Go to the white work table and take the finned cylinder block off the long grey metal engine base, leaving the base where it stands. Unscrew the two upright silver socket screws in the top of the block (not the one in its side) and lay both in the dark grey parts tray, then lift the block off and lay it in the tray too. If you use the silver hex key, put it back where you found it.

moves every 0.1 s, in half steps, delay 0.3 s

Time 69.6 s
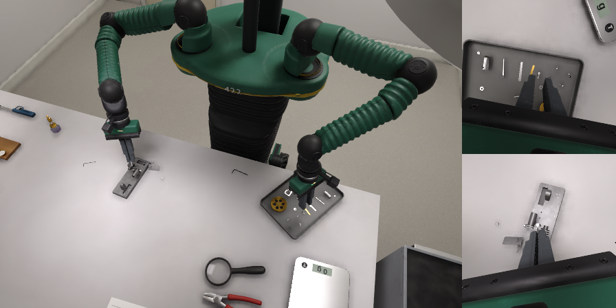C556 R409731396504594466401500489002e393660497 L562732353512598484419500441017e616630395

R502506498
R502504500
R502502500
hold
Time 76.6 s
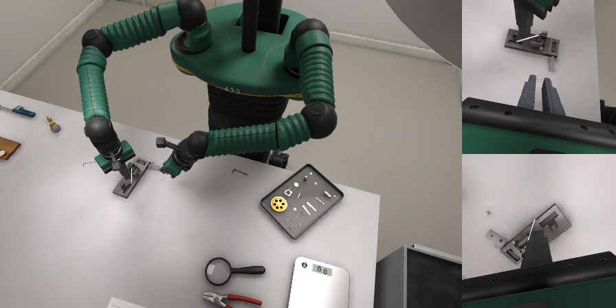C556 R411734382500600501422500437000e393651457 L443719381448582523541500591014e554643370

R476498579500512498500e486502577
R445498559500512498500e489498571
R427498534502512500500e494494546
R421496496502512500500e499498508
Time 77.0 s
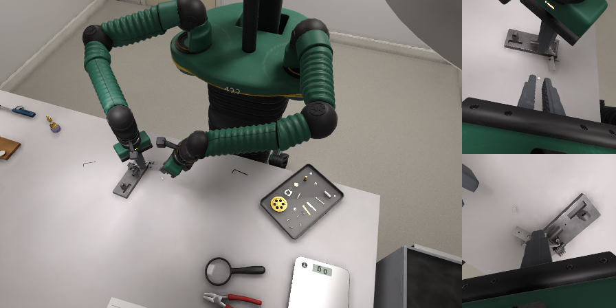C556 R418734395499600499417499444000e390650470 L443718381448582523541500591014e554643370

R432496461502510500500
R457496435500510500500
R486496420500512502500
R524496423500512502500
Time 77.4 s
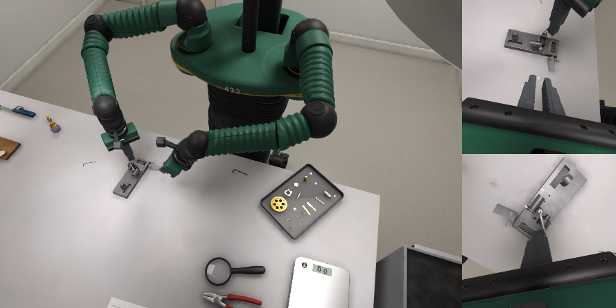C556 R403734399500600500413500451000e390650473 L443718381448582523541500591014e554643370

R556496437500512502500
R577496467498512502500e513510460
R584496499498512502500e506512487
R573496535498512502500e498510514
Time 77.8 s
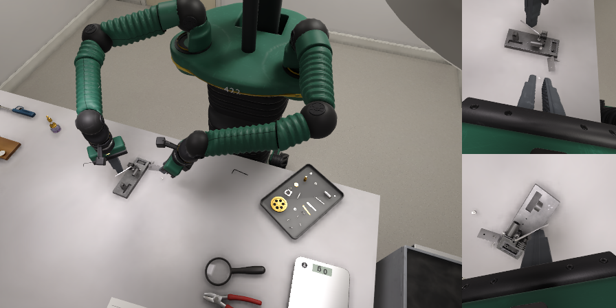C556 R400734386501600501409501458000e392650462 L443719381448582523541500591014e554643370

R556496563500512500500e489504541
R522496579500512498500e485502562
R488498581500512498500e485498574
R454498567500512498500e490498569
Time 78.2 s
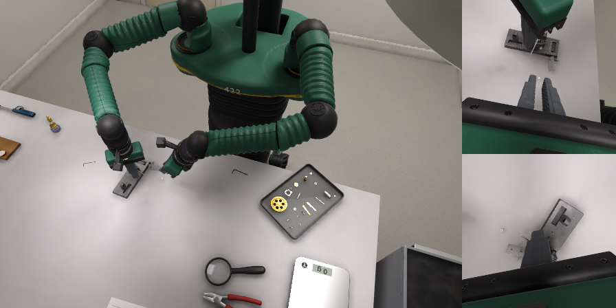C556 R416734384499600500406499466000e393652458 L443718381448582523541500591014e554643370

R429498542502512500500e492492555
R422496506502512500500e497492516
R426496472502512500500e501498482
R447496442500512500500e506506452
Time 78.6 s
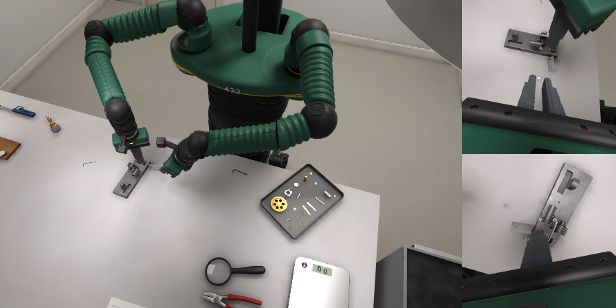C556 R412734400500600499403500476000e390651475 L443718381448582523541500591014e554643370

R477496425500512500500
R516498422500512502500
R547496431500512502500
R572496458500510502500
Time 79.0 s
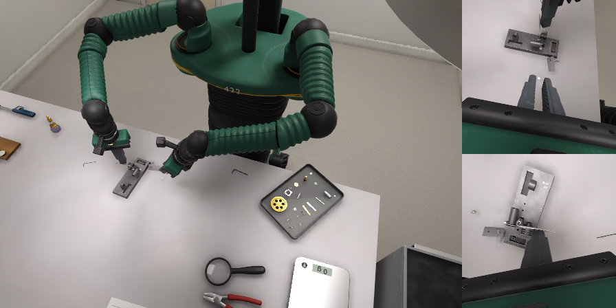C556 R400734395501600500401501483000e390651471 L443718381448582523541500591014e554643370

R580496484498510502500
R555496500
hold
R504496503500502500500
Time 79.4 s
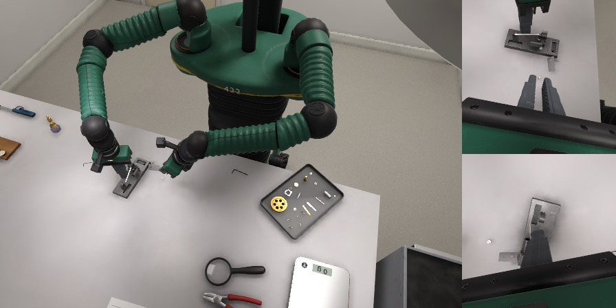C556 R409734381500600501400500493000e393651456 L443719381448582523541500591014e554643370

Re503512496
R502496500500500500500
hold
hold
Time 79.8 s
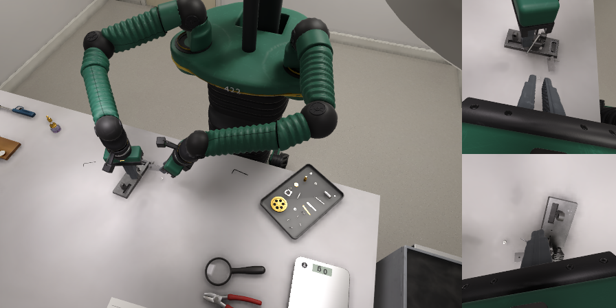C556 R413734381500600500400500495000e394652456 L443718381448582523541500591014e554643370

hold
hold
R502498500
hold
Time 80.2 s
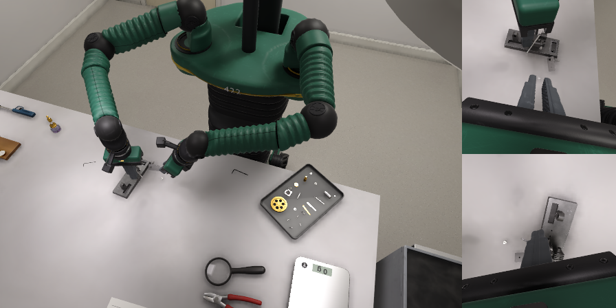C556 R414734381500600500400500495000e394653456 L443718381448582523541500591014e554643370

R504498501
hold
hold
hold
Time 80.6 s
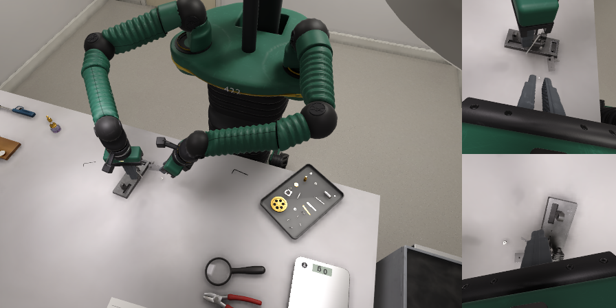C556 R413734381500600500400500495000e394653456 L443718381448582523541500591014e554643370

R525496529500504500500 L502498500
R542496558500510500500 L502498498
R529496578500512500500
R497496583500512500500
